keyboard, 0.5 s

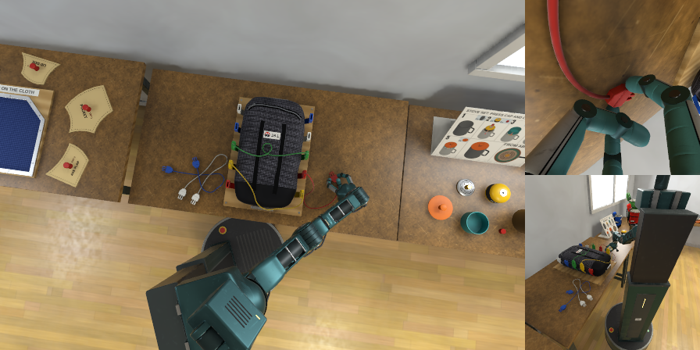R 320 1516 158, -27 77 58, -33 -64 69, 38, tips 0 30 106, 23 13 154, -22 13 154. Base. Camera 1524, -1 99 12, 100 1 0

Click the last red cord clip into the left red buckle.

> x17 index -13 -7 -4 middle 14 -8 -4
